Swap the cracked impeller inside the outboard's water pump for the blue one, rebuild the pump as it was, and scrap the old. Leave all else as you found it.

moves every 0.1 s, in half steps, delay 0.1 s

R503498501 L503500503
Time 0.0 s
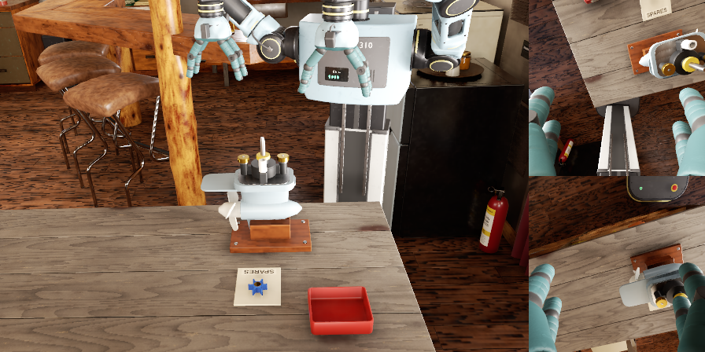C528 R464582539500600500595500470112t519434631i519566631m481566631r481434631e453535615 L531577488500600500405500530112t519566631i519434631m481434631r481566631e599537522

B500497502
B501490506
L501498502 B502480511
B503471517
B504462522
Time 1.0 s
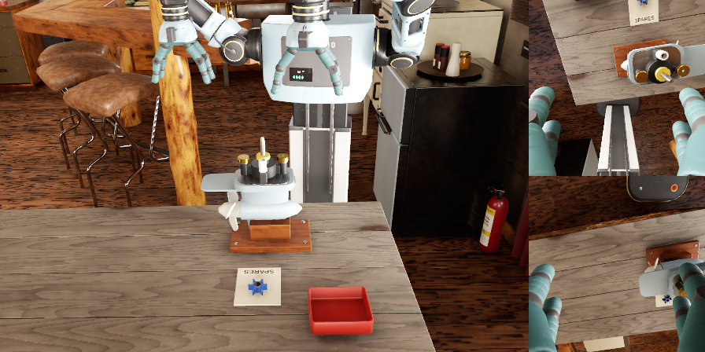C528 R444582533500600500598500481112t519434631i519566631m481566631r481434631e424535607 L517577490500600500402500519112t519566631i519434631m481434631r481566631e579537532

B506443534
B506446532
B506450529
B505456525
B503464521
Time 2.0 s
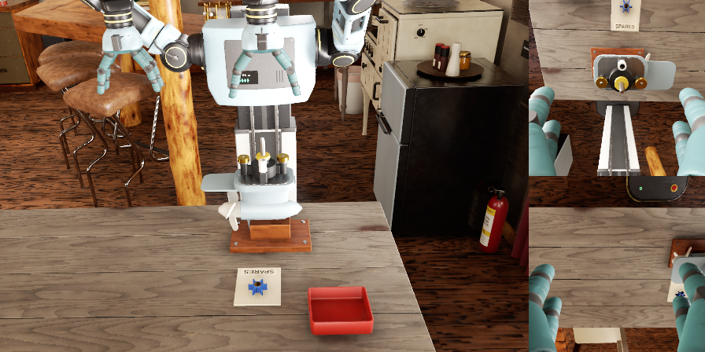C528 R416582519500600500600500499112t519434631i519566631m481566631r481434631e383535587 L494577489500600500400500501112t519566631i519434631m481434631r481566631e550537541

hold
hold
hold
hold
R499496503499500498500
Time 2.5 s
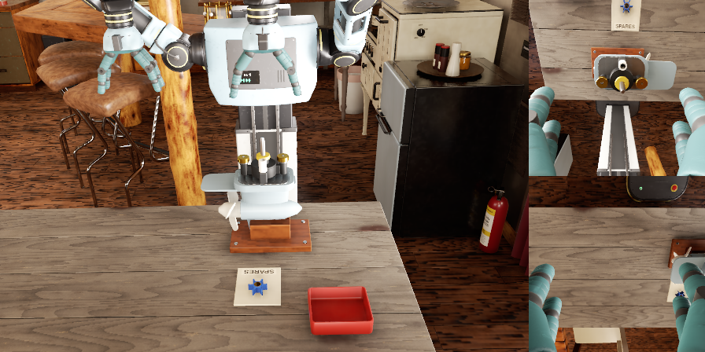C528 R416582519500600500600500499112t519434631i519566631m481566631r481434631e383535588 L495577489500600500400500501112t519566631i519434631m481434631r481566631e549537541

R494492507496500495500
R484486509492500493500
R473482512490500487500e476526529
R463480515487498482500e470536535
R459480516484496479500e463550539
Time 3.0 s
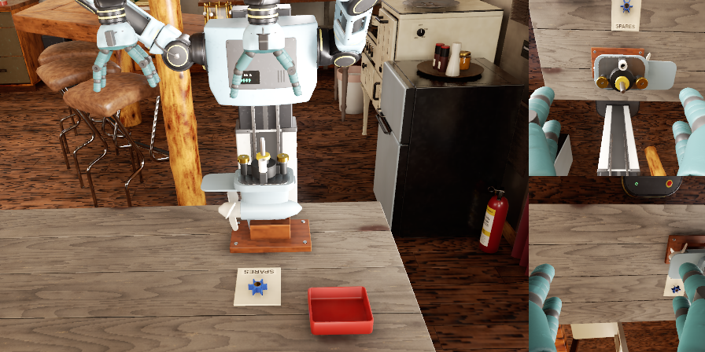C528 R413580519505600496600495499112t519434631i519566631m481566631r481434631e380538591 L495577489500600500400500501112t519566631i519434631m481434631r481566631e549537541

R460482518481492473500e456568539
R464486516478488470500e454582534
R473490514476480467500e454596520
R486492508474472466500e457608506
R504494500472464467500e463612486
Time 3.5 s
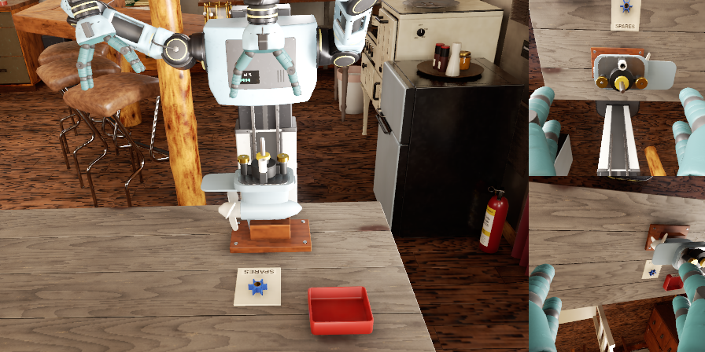C528 R405576522529594482596472510112t519434631i519566631m481566631r481434631e371554599 L495577489500600500400500501112t519566631i519434631m481434631r481566631e549537541

R526494490468454468500e471612460
R549490482465444472500e481606434
R573486476464436479500e495594410 Le497502497
R587486470465432485500e506574390
R603490465470428496500e520542379 Le499500498
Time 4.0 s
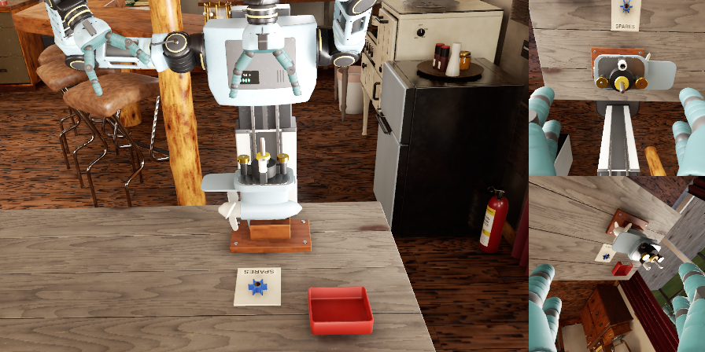C528 R413574519557579478576460552112t519434631i519566631m481566631r481434631e365577590 L495577489500600500400500501112t519566631i519434631m481434631r481566631e549537541

R606500459474426505500e528512378
R603512456481430515500e538484389 Le497502499
R595522457485436524500e542462402 Le497504499
R583528461486442533500e544446417
R570530466486448537500e544436432
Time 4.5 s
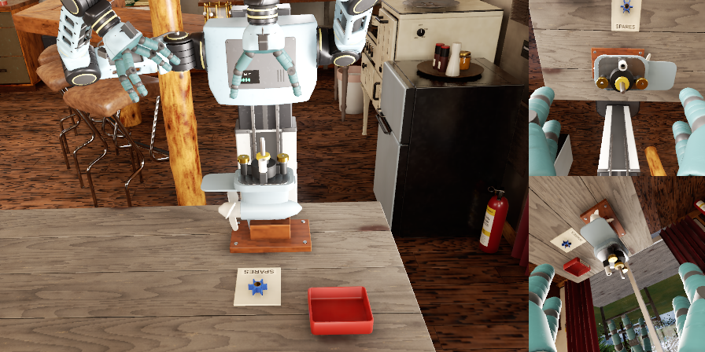C528 R434576510557582497540476588112t519434631i519566631m481566631r481434631e371580565 L495577489500600500400500501112t519566631i519434631m481434631r481566631e550536541

R555528471488452541500e545428445
R539524474488460542500e545424458
R523520474489466544500e545422469
R509514476489472544500e542424481
R496508477490478542500e539430489
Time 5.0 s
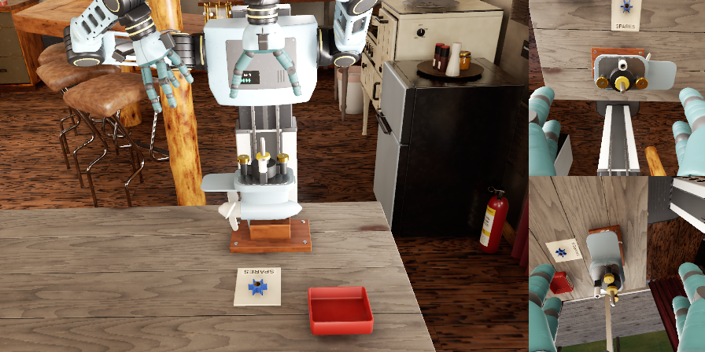C528 R444582503529596504513491599112t519434631i519566631m481566631r481434631e381565553 L495577489500600500400500501112t519566631i519434631m481434631r481566631e550537541

R489502481492484536500e535436495
R485498485492488532500e529446500
R484496488494492527500e525456502
R486496493496494520500e519468503
R489496496498496514500e514478502
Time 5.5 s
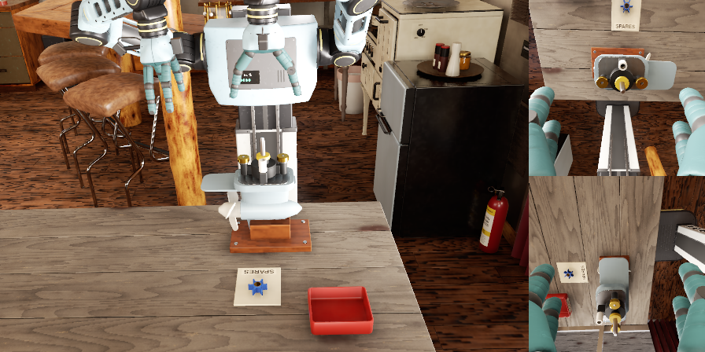C528 R440583499505600501503499600112t519434631i519566631m481566631r481434631e388552552 L495577489500600500400500501112t519566631i519434631m481434631r481566631e549537541

hold
hold
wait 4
R504498505
hold
R504498505
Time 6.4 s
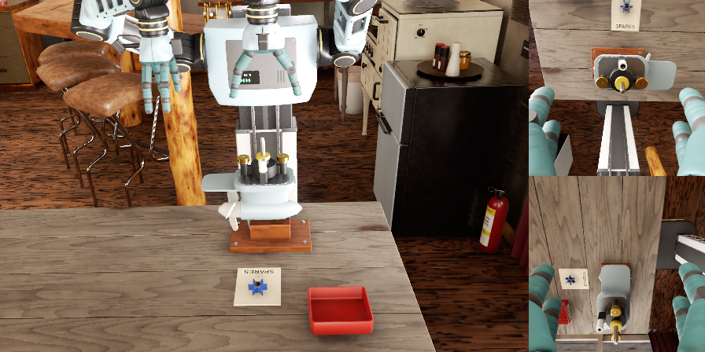C528 R439583498500600500502500600112t519434631i519566631m481566631r481434631e390549553 L495577489500600500400500501112t519566631i519434631m481434631r481566631e549537541

R504498505
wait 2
R508498503t500502500i500498500m500498500r500502500 L507500506500488500500t500498500i500502500m500502500r500497500
R514498502t500512500i500488500m500488500r500512500 L512502508500476500500t500488500i500512500m500512500r500488500
R518498501 L515502509500466500500t500488500i500512500m500512500r500488500
R521498502t500511500i500489500m500489500r500511500 L515504509500462500500t500489500i500511500m500511500r500489500
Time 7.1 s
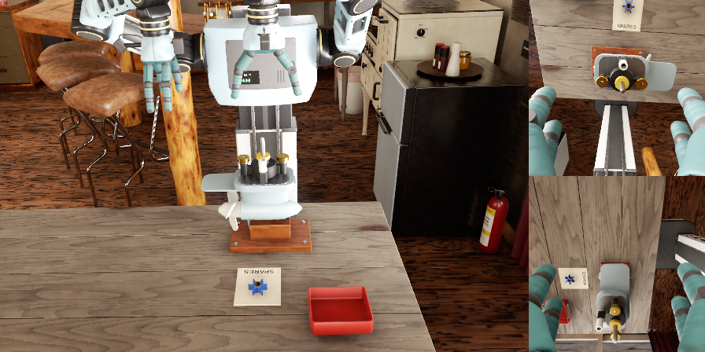C528 R440583499500600501502499600108t519438632i519562632m481562632r481438632e390549553 L495577489500600500400500495109t519562631i519437631m481437631r481562631e550537542

R521500502t500511499i500490499m500490499r500510499 L515504509500462500500t500489500i500511500m500511500r500489500
R523500503t500511500i500489500m500489500r500511500 L515504509500462500500t500489500i500511500m500511500r500489500
R527500501t500511500i500489500m500489500r500511500 L513502509500462500500t500489500i500511500m500511500r500489500
R533498500t500512500i500488500m500488500r500512500 L514504511500464500500t500489500i500511500m500511500r500489500e509488511
R536498501t500512500i500489500m500489500r500511500 L516504511500464500500t500489500i500511500m500511500r500489500
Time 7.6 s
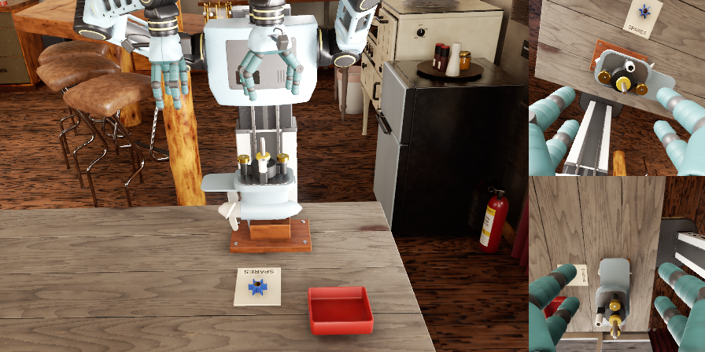C528 R444583499500600501502499600072t519457631i519545631m481545631r481455631e392548551 L498578491500600500405500468072t519543631i519455631m481455631r481545631e553535543

R538498503498500501500t500512500i500489500m500489500r500511500 L515504509500464500500t500489500i500511500m500511500r500489500
R538498503t500512500i500488500m500488500r500512500 L515502509500462500500t500488500i500512500m500512500r500488500
R540498502t500505500i500489500m500489500r500511500 L513504509500462500500t500495500i500512500m500512500r500489500
R540498502t500504500i500494500m500494500r500506500 L513504509500462500500t500495500i500506500m500506500r500494500
R542500501i500498499m500498499r500502499 L513504509500464500500t500498499i500502499m500502499r500498499
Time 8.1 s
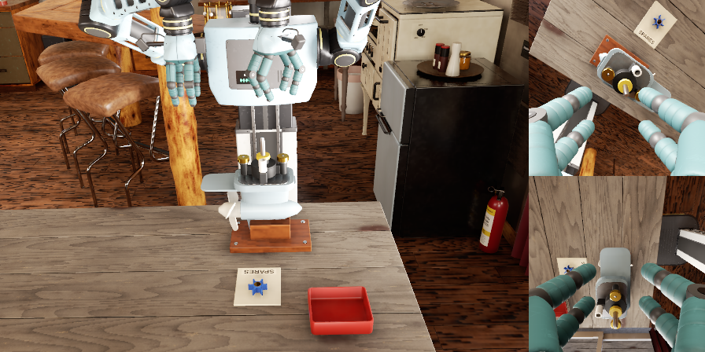C528 R451583499500600500502500600041t519473631i519530632m481530632r481470632e397546548 L500579492500600500416500445042t519528632i519469632m481469632r481531632e556532546

R542500501t500508499i500491498m500491498r500509498 L515502509500464500500t500491498i500509497m500509497r500490497
R542500501t500501500i500498500m500498500r500502500 L515502509500464500500t500499499i500502499m500502499r500498499
R542498501 L515502509500462500500t500495499i500509498m500509498r500491498
R540498502 L513504509500462500500t500503501i500498501m500498501r500502501
R538498503i500501500m500501500r500499500 L514504511500462500500t500502501
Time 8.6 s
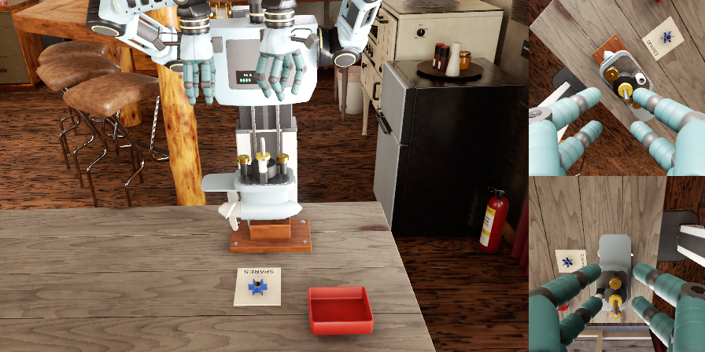C528 R460583498499600500502500600029t519478631i519523631m481523631r481477631e403545545 L503580494500600500434500425028t519522630i519478630m481478630r481522630e558531548

R537500503 L513504509500462500500
R536500501 L513504509500464500500
R536500501 L513504509500464500500e510500502
R531498501 L513504509500464500500e512502501
R525498502 L513502509500462500500
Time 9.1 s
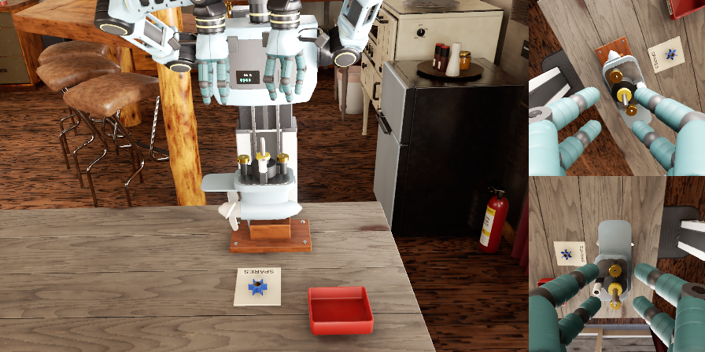C528 R469583498499600500502500600032t519476631i519524631m481524631r481476631e409544543 L506581495500600500460500408032t519524631i519476631m481476631r481524631e560529550

R519498503 L513502509500462500500
R517500503 L513502509499462498500e510500502
R514500502 L511504510500464500500e514504496
R514500502 L510504508500466500500e512504497
R512500501 L510502507500476500500
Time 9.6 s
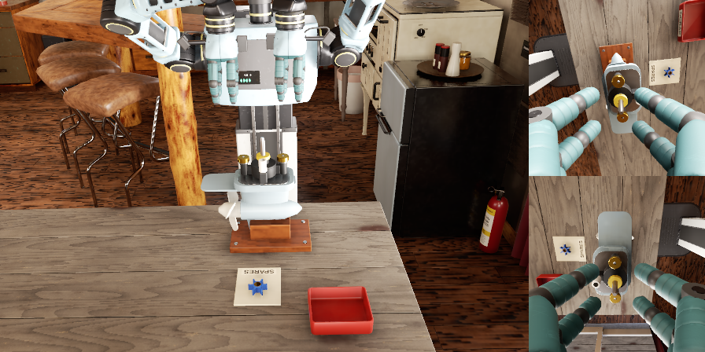C528 R473583498500600500502500600032t519476631i519524631m481524631r481476631e412543542 L509582497500600500487500401032t519524631i519476631m481476631r481524631e563529551

hold
L502500504
hold
hold
R499498503
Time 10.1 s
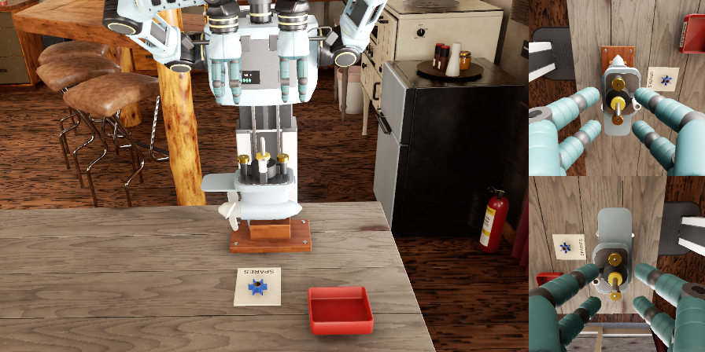C528 R475583498500600500502500600032t519476631i519524631m481524631r481476631e413543541 L510583497500600500498500400032t519524631i519476631m481476631r481524631e565529551

hold
R497498503 L501498506
hold
hold
R499498503
hold
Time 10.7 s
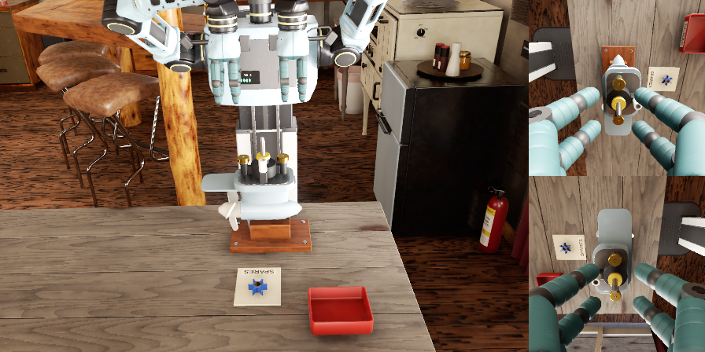C528 R474583498500600500502500600032t519476631i519524631m481524631r481476631e413543541 L510583498500600500498500400032t519524631i519476631m481476631r481524631e565529551

hold
R501504502 L501504502
R501516502e501514502 L501516502e498520496
R499534503e501532502 L501534502e498538496
R499552503e501548502 L501552502e498552496
R501562502e497556499 L501562502e500558496
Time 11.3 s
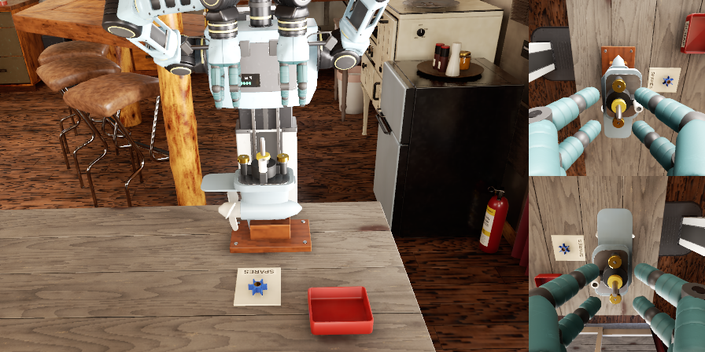C528 R474586498500600500502500600032t519476631i519524631m481524631r481476631e413545541 L510586498500600500498500400032t519524631i519476631m481476631r481524631e565531551

R501558502e499556498 L499560503e500556496
R501554502e499554498 L500554504e498554496
R499546503e500550500 L500546504e497552497
R500534504e503544501 L502532504e496548500
hold
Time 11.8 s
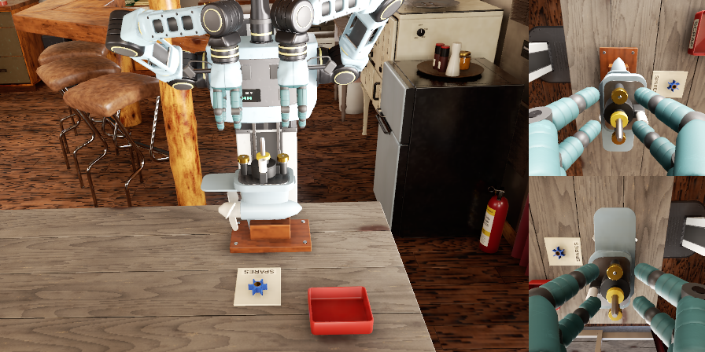C528 R474598498500600500502500600032t519476631i519524631m481524631r481476631e413557541 L510598498500600500498500400032t519524631i519476631m481476631r481524631e565543551

hold
R501498502
hold
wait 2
R509514500t500503499i500497499m500497499r500503499 L504514500t500498499i500503499m500503499r500497499
R517528499t500508498i500488497m500488497r500512497 L511530500t500492498i500512497m500512497r500488497
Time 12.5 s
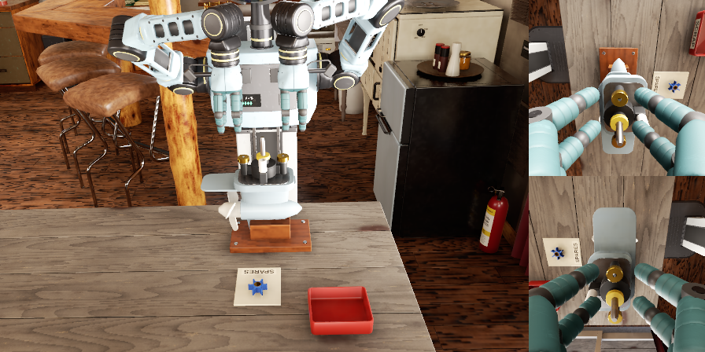C528 R474600498500600500502500600032t519476631i519524631m481524631r481476631e413560542 L510600498500600500498500400032t519524631i519476631m481476631r481524631e565546551

R530548498t500504499i500495499m500495499r500505499 L520550495t500496499i500506499m500506499r500494499
R535562495499500498500t500508497i500487496m500487496r500513496 L524564494t500491498i500514496m500514496r500486496
R531574497t500496501i500505502m500505502r500495502 L520574495t500503502i500495502m500495502r500505502
R522578499i500506502m500506502r500494502 L514576498r500507502e522530475
R510570502 L507566501500500500500e517530475
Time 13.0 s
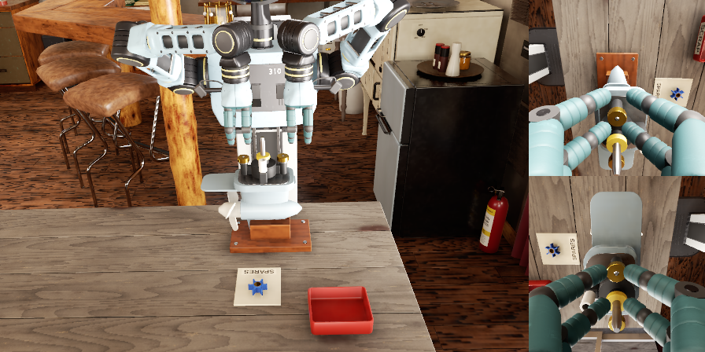C528 R479608497500600500502500600014t519484629i519514628m481514628r481486628e416563539 L513608497500600500498500400013t519516629i519487628m481487628r481513628e568549550

R503554503t500498501 L501552502t500503500
R501532502 L499530503
R499514503 L499514503
hold
hold
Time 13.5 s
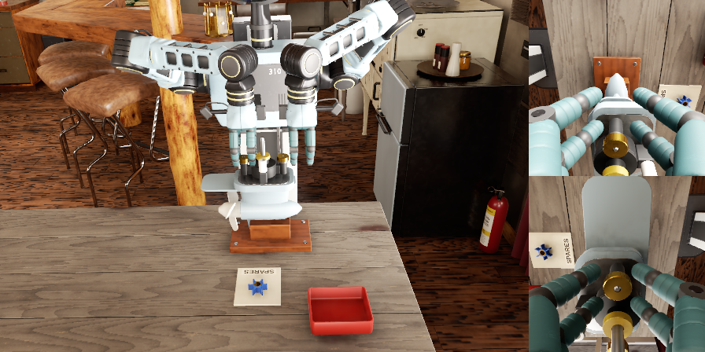C528 R481621497500600500502500600028t519478631i519522631m481522631r481478631e415567537 L514621496500600500498500400028t519522631i519479631m481479631r481521631e571553546

hold
R498498481 L500500480
R495500465 L495500465
R476500476 L479500477
R456500500 L456500500
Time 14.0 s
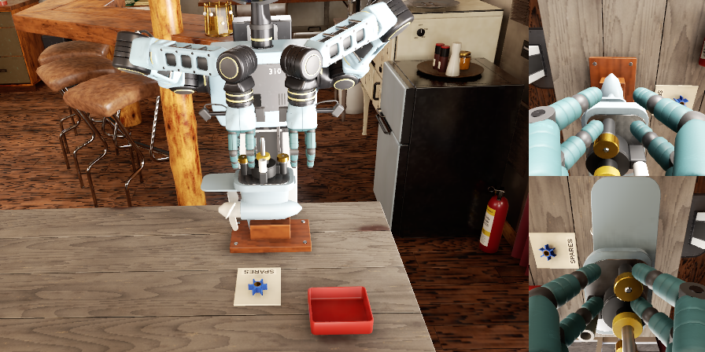C528 R481620494500600500502500600028t519478631i519522631m481522631r481478631e416567536 L514621494500600500498500400028t519522631i519478631m481478631r481522631e569554545

R439498505 L439498505
R426500500 L429498503
R434502529m500492499 L433498532
R462504561500500500500m500489498 L462500561m500509498
R515500557m500494499e494484511 L514500555
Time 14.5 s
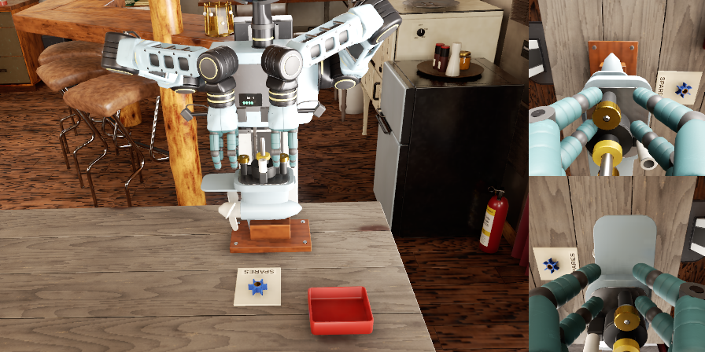C528 R471620495501600499502501600028t519478631i519522631m481526632r481478631e407568539 L504620494500600500497500400028t519522631i519478631m481473632r481522631e561554542

R555494530m500499500e532486492 L554496528m500502499
R573494516e551488482 L572496514t500498500
R569500506 L573500507
R553500476r500507499 L553500476r500490499
R527498442r500511498 L525498443r500489498e478520475
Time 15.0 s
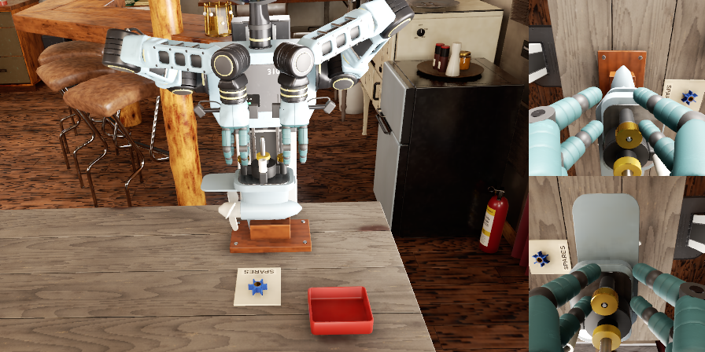C528 R479621500500600500503500600028t519478631i519522631m481521631r481471632e411566539 L512621500500600500498500400028t519522631i519478631m481478631r481528632e571552547

R484498450r500506499 L483498448r500495499
R451502478r500502500 L453502477r500499500
R434500495r500499500 L434502495
R429498497m500497499r500499500 L432498500r500501500
R442502526m500492498 L442500528
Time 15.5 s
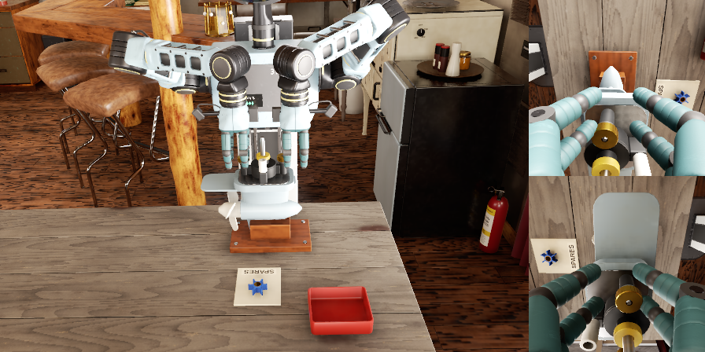C528 R476620494500600500502500600028t519478631i519522631m481530633r481478631e412568537 L509620494500600500498500400028t519522631i519478631m481471632r481521631e566554544

R470504560m500490498 L472502559m500509499
R514502555m500495499 L516500554
R550496528m500499500e530486493 L550494528m500502500
R569494513 L567496512
R569498506 L571500507m500499500
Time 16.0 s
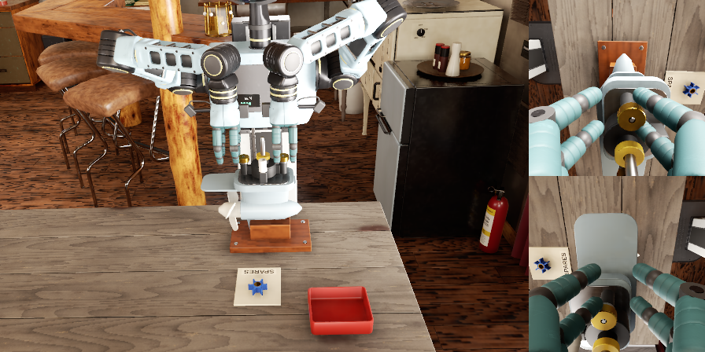C528 R473620500500600499503501600028t519478631i519522631m481521631r481475632e406567540 L506620500500600499498499400028t519522631i519478631m481479631r481529632e566552545

R554500478r500506499 L555500475r500490499e520508500
R526498445r500509499 L527498442r500489498e480518476
R485498452 L484498450r500495499
R451502478r500502500 L453502479r500499500
R433502493 L434502495r500501500
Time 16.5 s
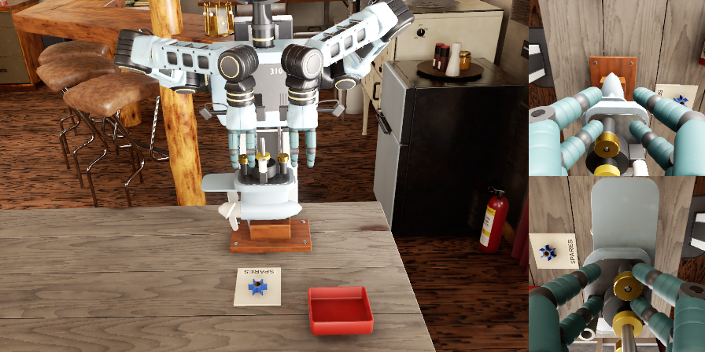C528 R480620494500600500502500600028t519478631i519522631m481522631r481479631e416567536 L513620493499600501498500400028t519522631i519478631m481478631r481521631e569554545

R429498497r500499500 L431498498
R444502527m500492499 L442498528m500506499r500501500
R472504561m500490498 L472502559m500509499
R516502554m500496499 L516500554
R549494526m500499500 L550496528m500502500
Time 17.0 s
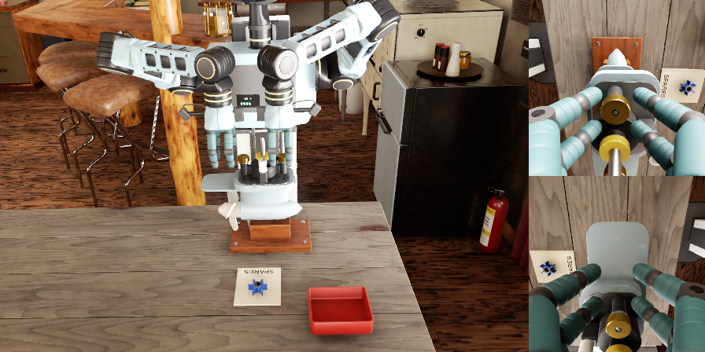C528 R469621498501600500502500600028t519478631i519522631m481522631r481478631e406567540 L502621498501600500498500400028t519522631i519478631m481478631r481522631e562553543

R567494512 L567496512m500499500
R569500506 L571500507m500499500
R554500478r500506499 L555500475r500490499e520506500
R527496444r500510498 L527498444r500489498
R485496452r500506499 L484498450r500495499
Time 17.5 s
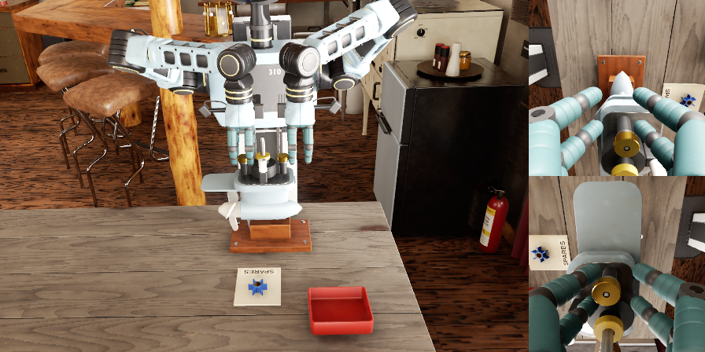C528 R480621499500600500502500600028t519478631i519522631m481522631r481474632e413566538 L513621499500600500498500400028t519522631i519478631m481478631r481525632e572552547

R451502478r500502500 L453502477r500499500
R433502493r500499500 L433500493r500501500
R429500497 L431498498
R444502527m500491499r500499500e453496523 L444500527m500506499
R471504561m500490498e458488528 L472502561m500510498
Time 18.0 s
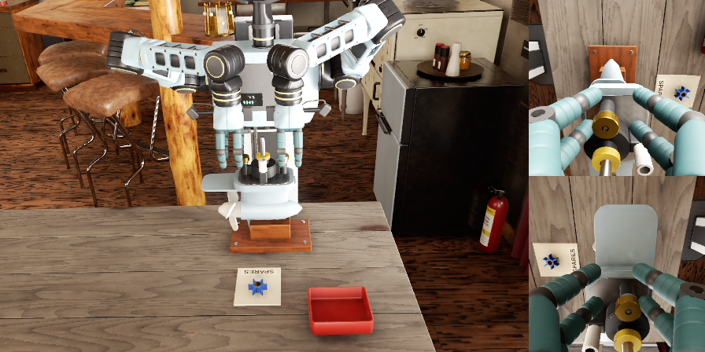C528 R472620494500600499502501600028t519478631i519522631m481528632r481478631e410568538 L505620494500600500498500400028t519522631i519478631m481471632r481521631e563554542

R514500555m500496499 L516500554m500506499
R550494528 L550494528m500502500
R567496512m500501500 L567496512m500499500
R569500506 L571500507
R556500477r500506499 L555500475m500499500r500490499e520508500
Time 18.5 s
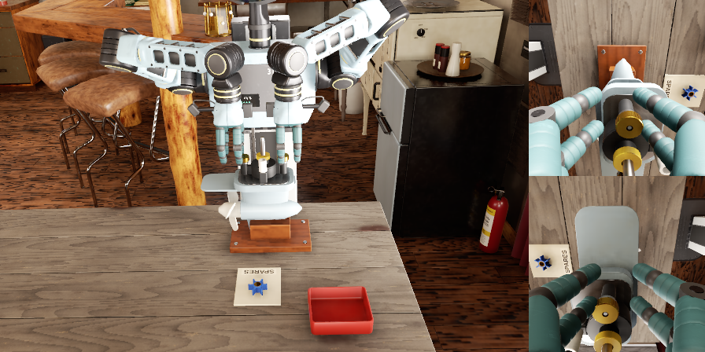C528 R474620500500600499503501600028t519478631i519522631m481521631r481472632e409566540 L507620500500600499498499400028t519522631i519478631m481479631r481530632e568552546

R528496446r500510499 L527498444r500489498e480518476
R485498452r500506499 L484498450r500495499
R451502478r500502500 L453502479r500499500
R433502493 L433500493r500501500
R429498497r500499500 L431498498
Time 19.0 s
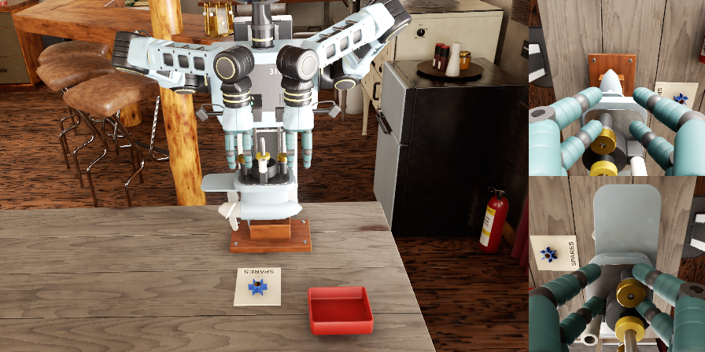C528 R478620494500600500502500600028t519478631i519522631m481528632r481479631e415567537 L511620493500600501498501400028t519522631i519478631m481474631r481521631e567554544

R444500527m500491499 L444500527m500507499r500501500
R472502561m500490499 L472502561m500510499
R516500554m500496499 L516500554m500506499
R549496526e530488493 L550496528m500501500
R567496512m500501500 L567496512
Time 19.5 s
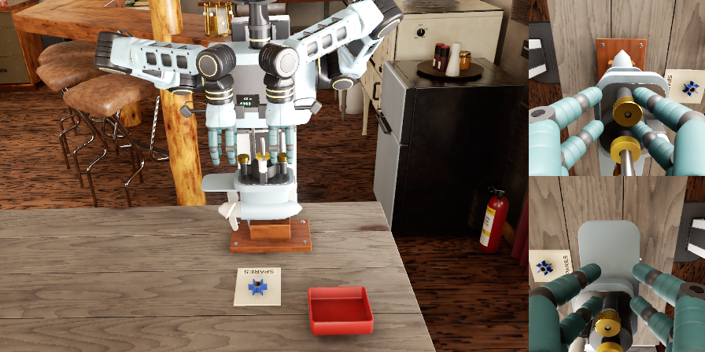C528 R470620500500600499502501600028t519478631i519522631m481521631r481478631e405567541 L504620500500600500498500400028t519522631i519478631m481479631r481522631e564552545

R569500506 L571500507e546498519
R556500477r500506499 L555500475r500491499
R527498444r500509498 L527498444r500489499
R485498452r500506499 L484498450r500495499
R451502478r500502500 L453502479r500499500
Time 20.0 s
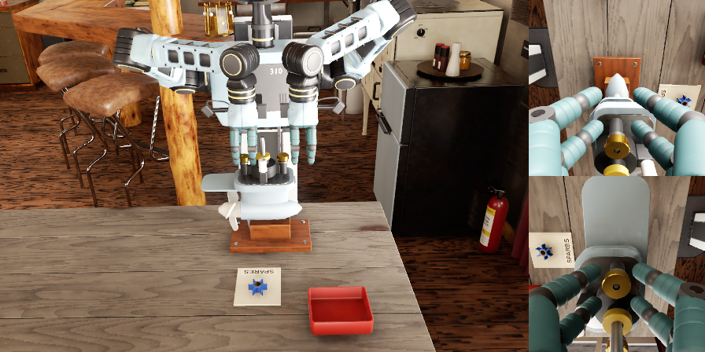C528 R481620495499600500502500600028t519478631i519522631m481522631r481478631e415566537 L515620495499600500498500400028t519522631i519478631m481478631r481521631e571553546

R431502494 L434500495r500501500
R429498497r500499500 L431496498
R444500527m500491499 L442498528m500506499
R472502561m500489498 L472502561m500509498
R516502554m500495499 L516500554
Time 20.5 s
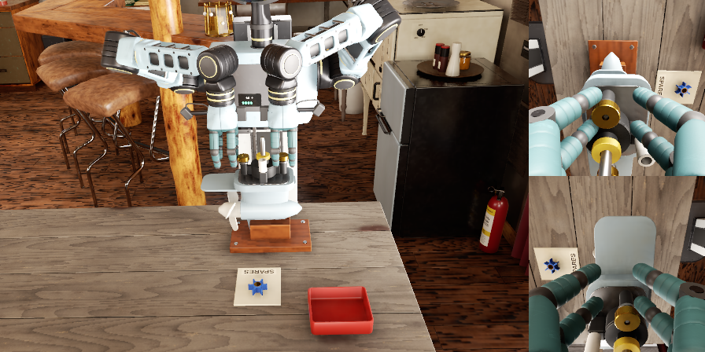C528 R469620495501600499502501600028t519478631i519522631m481524632r481478631e408568539 L502620495500600500498500400028t519522631i519478631m481475632r481522631e561554542

R548496524m500499500 L550496524m500502500e537490519
R566496497m500501500 L566496497
R568500485 L570502486m500499500
R554500493m500501500r500505499 L554502493r500493499
R531498501 Lr500495499
